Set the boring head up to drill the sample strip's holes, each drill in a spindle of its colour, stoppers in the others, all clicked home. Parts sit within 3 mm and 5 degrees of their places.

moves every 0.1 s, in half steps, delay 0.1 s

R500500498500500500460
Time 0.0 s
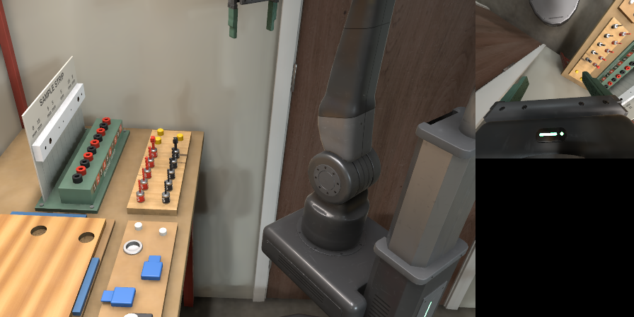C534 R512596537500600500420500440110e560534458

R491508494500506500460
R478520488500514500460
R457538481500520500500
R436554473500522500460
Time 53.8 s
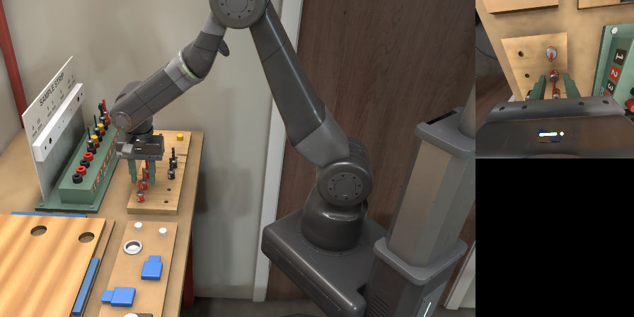C534 R446680484500600500400500500035e503553460

R502508500
hold
hold
R502496498500500500464
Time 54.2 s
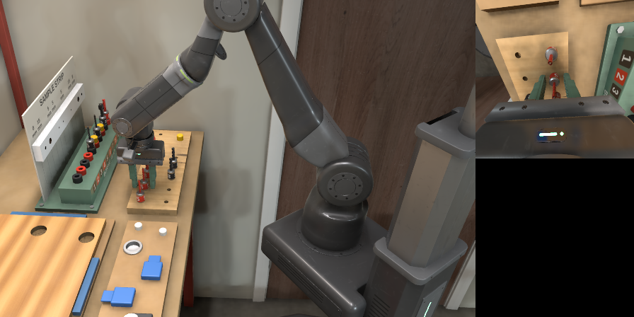C534 R446684485500600500400500500035e501554461

hold
R502498500
hold
hold
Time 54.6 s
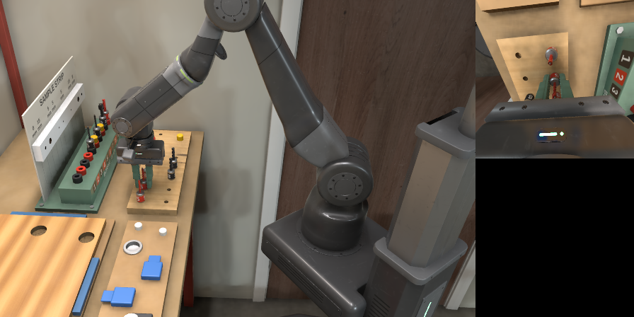C534 R446683484500600500400500500018e501554461

hold
R502496500
R502478500
R500456502
R487432506
R467418515
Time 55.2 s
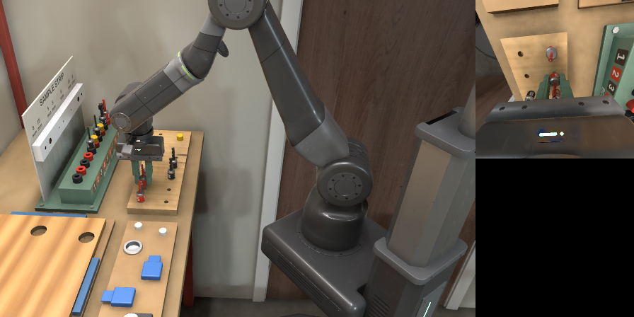C534 R446681484501600500400501500018e504552460

R439432524
R415456533
R404478539
R402486540
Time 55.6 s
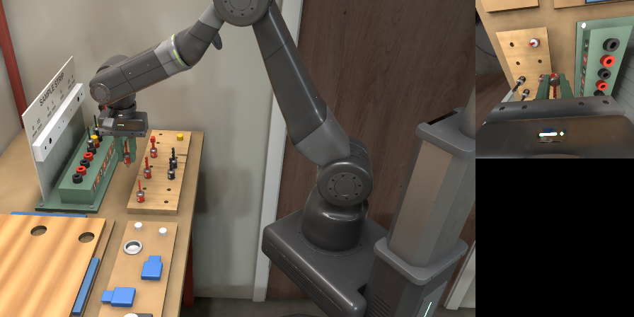C534 R436666488500600500400500501018e503553462

R406490539
R415490535
R437492526
R461494518
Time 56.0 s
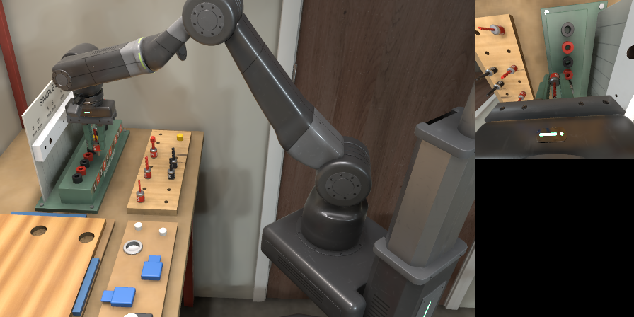C534 R415663497501600500400501501018e490564467

R483496507
R496498501
hold
hold
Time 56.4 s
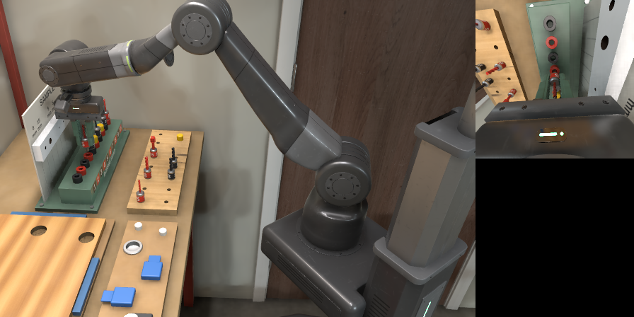C534 R407663500500600500400500500018e486568468

hold
hold
R504496499
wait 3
R502504498
R502512498
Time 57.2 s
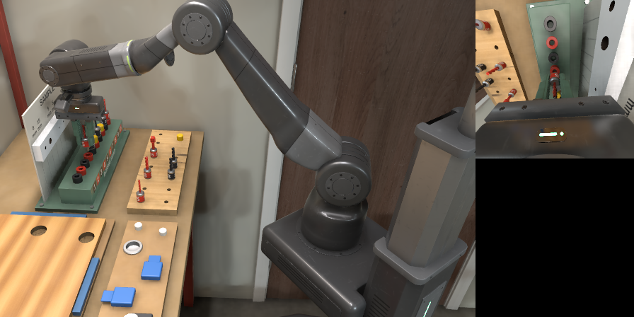C534 R407663500500600500400500500018e487568468

R504518499
R504518501
R502522500
R502524498
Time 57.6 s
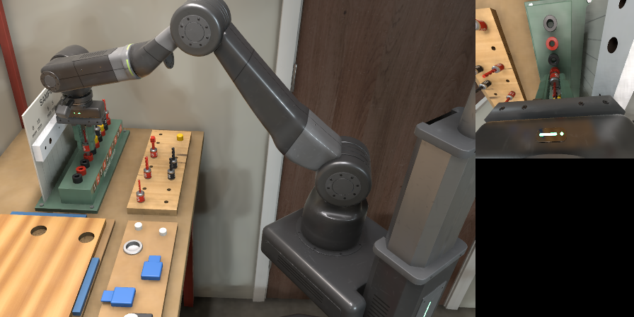C534 R407666500500600500400500500018e486569468

R502524498
R504524499
R504526499
R504524499
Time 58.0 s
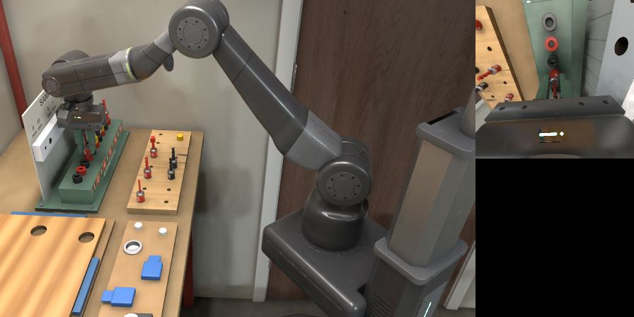C534 R407669500500600500400500500018e484570468

R504514499
R504504499
R504498499
R504492499
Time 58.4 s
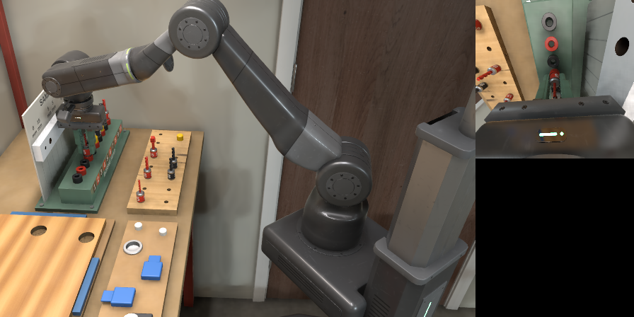C534 R407669500500600501400500500018e485570468

hold
hold
R504492499498500500517
hold
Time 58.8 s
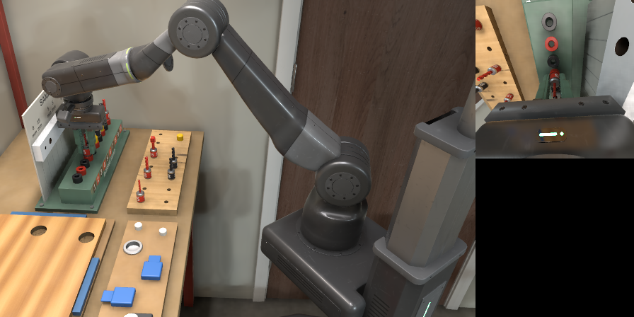C534 R407669500500600500400500500018e485570468

hold
hold
hold
R502498500500500500500
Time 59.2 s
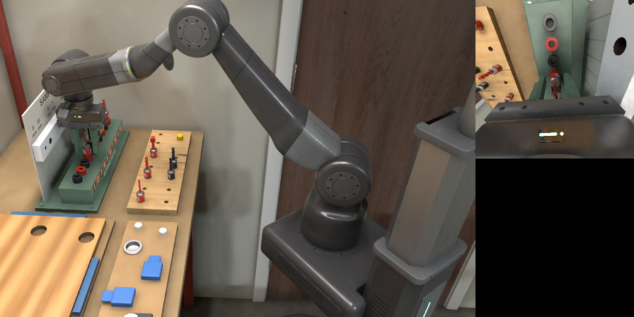C534 R407668500500600500400500500035e485570468

R502490500
R502472500
R502444500
R504420501
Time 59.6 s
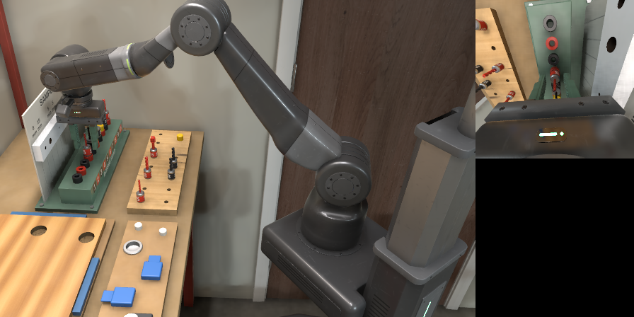C534 R407664500500600500400500500035e486569468

R520420513
R547450536
R564486553
R571516559
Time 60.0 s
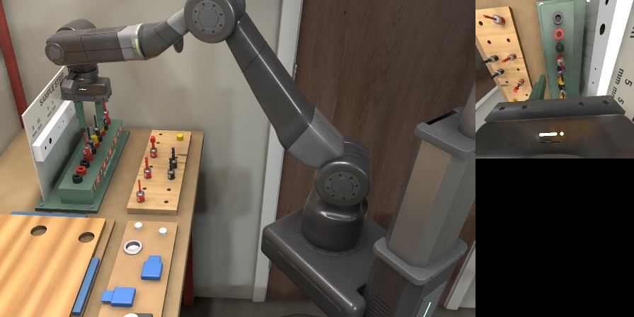C534 R413651505500600500400500500035e492563469

R573534559
R573540559
R573540559
R575538559
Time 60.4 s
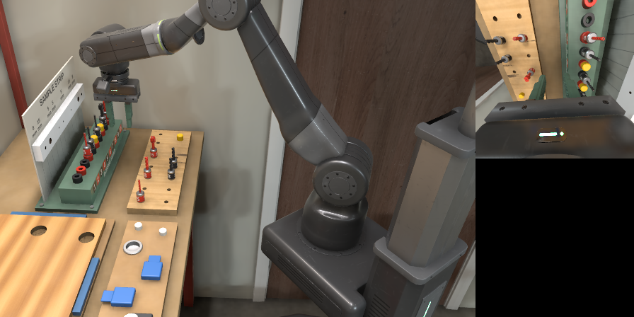C534 R429659518500600500400500500035e499558475

R575538559
R573538559
R573538559
R573538561
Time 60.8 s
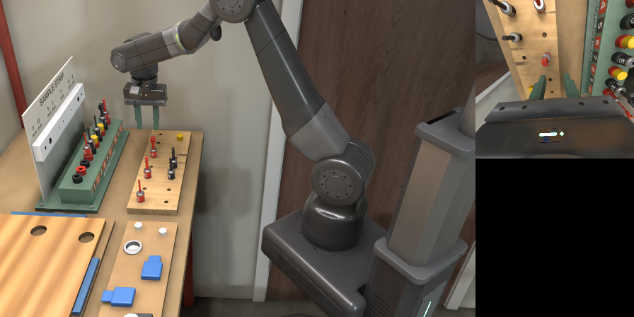C534 R442666530500600500400500500035e504557482

R571538559
R568536554
R558530544
R539520531
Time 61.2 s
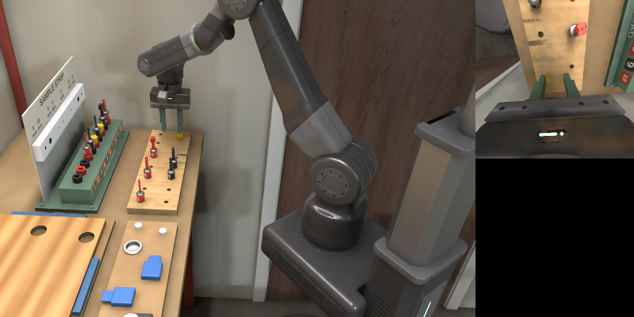C534 R459676543500600500400500500035e507558490

R523510518
hold
hold
hold
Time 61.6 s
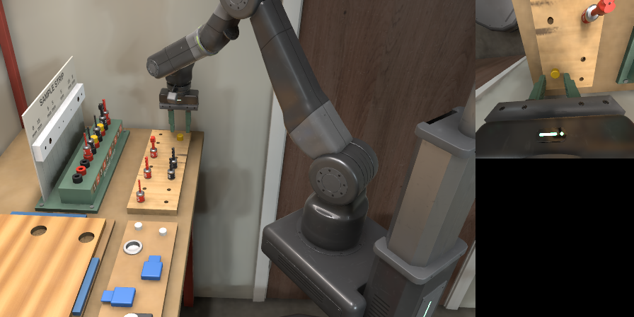C534 R463678547500600500400500500035e508559494

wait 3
R500500498
hold
hold
R502498500
R502500500
R502512500
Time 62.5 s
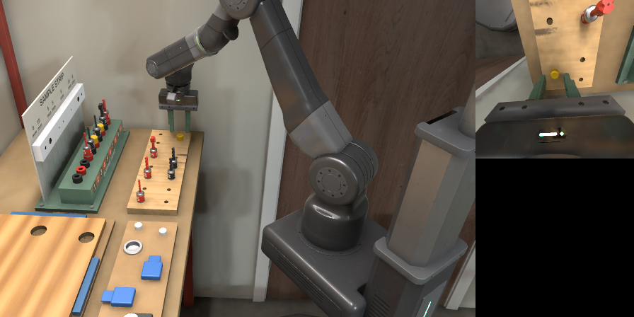C534 R463678547500600500400500500035e508559493

R502526498
R502528498
R502522498
R502510498
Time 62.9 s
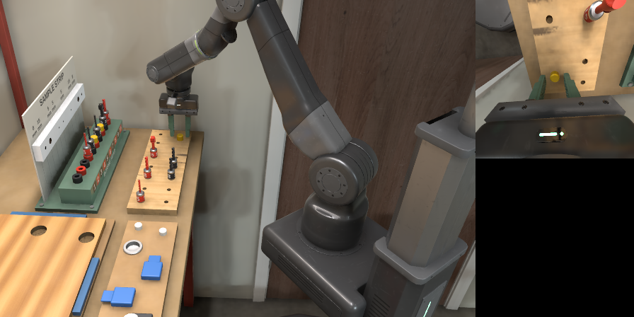C534 R463683547500600500400500500035e506561495

R502502498
hold
R502498500500500500464
hold
hold
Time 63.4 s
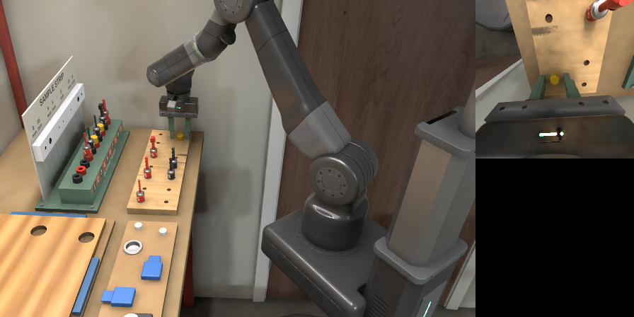C534 R463684547500600500400500500035e506561495

hold
R500500498
hold
R502490498
R502470498
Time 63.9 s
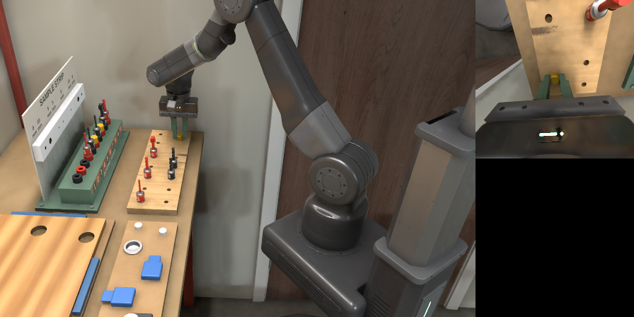C534 R463684547500600500400500500018e506562495

R499444496
R493420491
R482416475
R462432449
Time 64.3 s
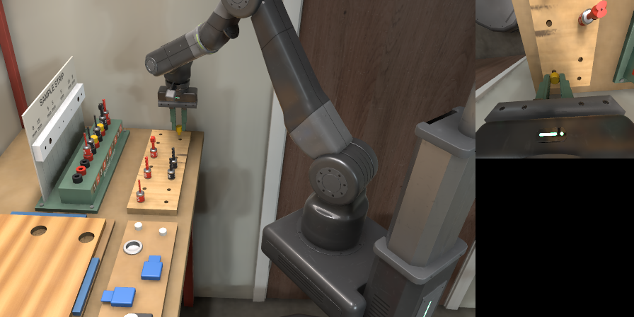C534 R462676546500600500400500500018e510557492

R447456430
R440474423
R438484421
R436488420
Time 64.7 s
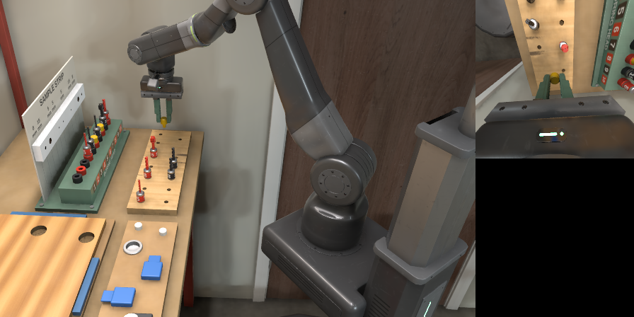C534 R451663533500600500400500500018e510553482

R438490421
R438490421
R439490419
R439490419
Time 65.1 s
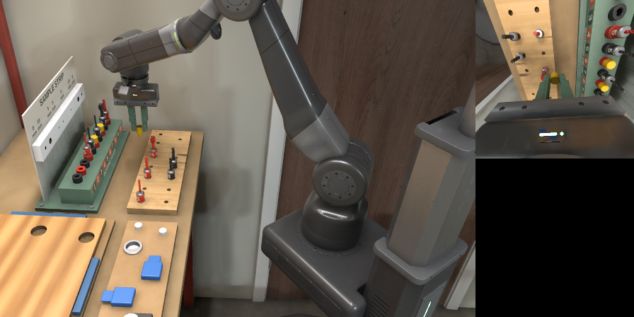C534 R437661516500600500400500500018e505554474

R436492422
R433494426
R429502438
R426512455
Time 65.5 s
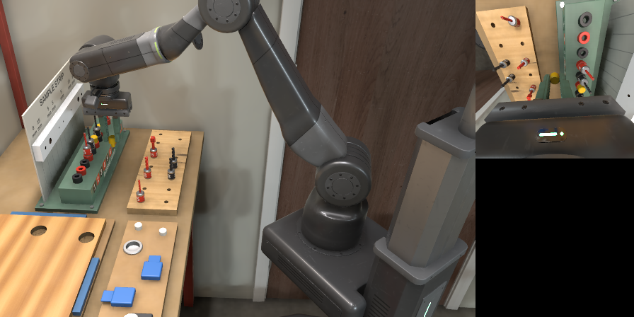C534 R424659501501600500400501500018e498557466

R433520475
R453518490
R474510498
hold
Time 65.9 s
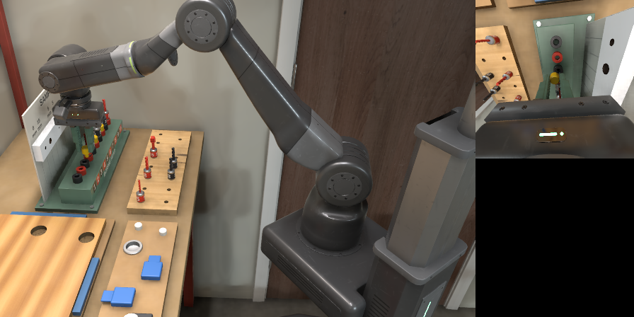C534 R408663492501600500400501500018e488566464

hold
hold
R502498500
R502500500
R504506501
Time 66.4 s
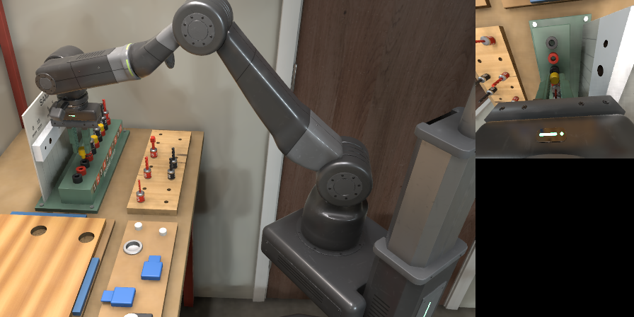C534 R407663492500600500400500500018e487567464

R504514501
R502518500
R502518500
R502520500
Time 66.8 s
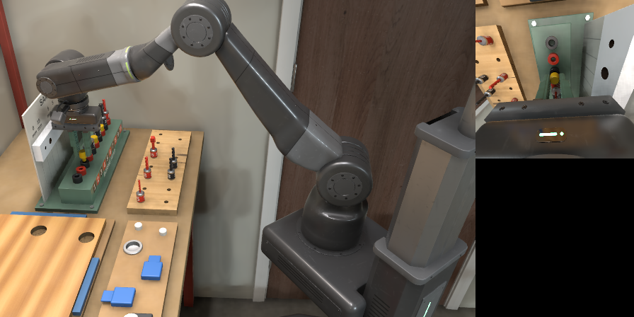C534 R407666492500600500400500500018e486568464

R502524500
R502526500
R502528500
R502530500
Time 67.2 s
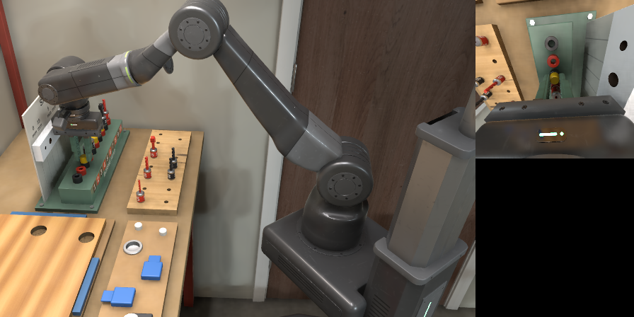C534 R407670492500600500400500500018e485569464

R502528500
R502516500
R502506500
R502498500
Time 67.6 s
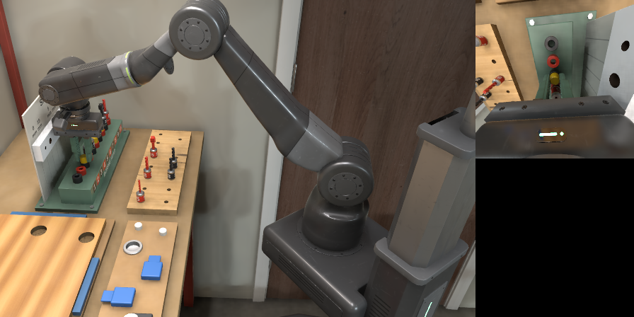C534 R407670492500600500400500500018e485570464

R502492500
hold
hold
R502492500500500500518
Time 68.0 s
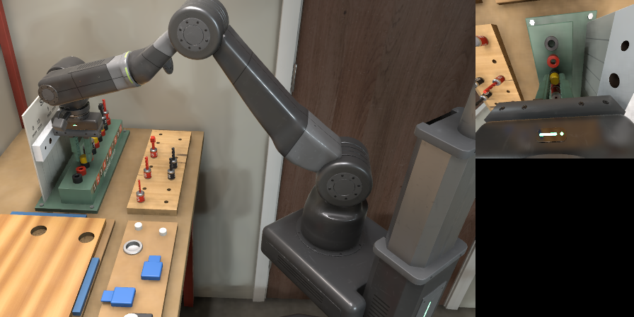C534 R407670492500600500400500500018e485569464

hold
hold
hold
hold
hold
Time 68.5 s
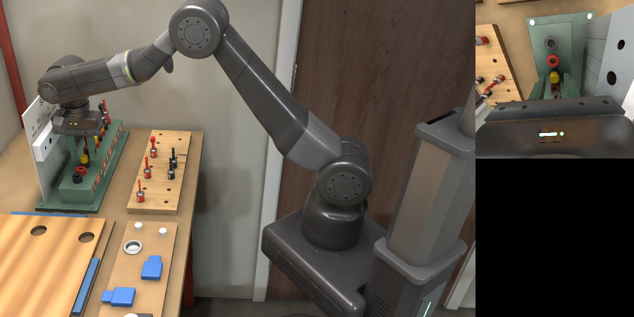C534 R407669492500600500400500500036e485569464

R504490499
R504474499
R520462499
R549462500
R573472512
